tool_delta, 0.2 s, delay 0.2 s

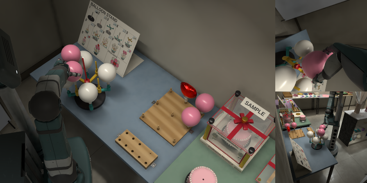R -319 1264 1021, 43 80 43, -71 1 70, 88, tips 4 -3 123, 19 100 125, 2 99 125. Base. Camera 1597, 1 82 58, 100 -1 0

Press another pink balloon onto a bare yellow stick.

R508497503502502499485t511538499i501475502m502483500 B500500500
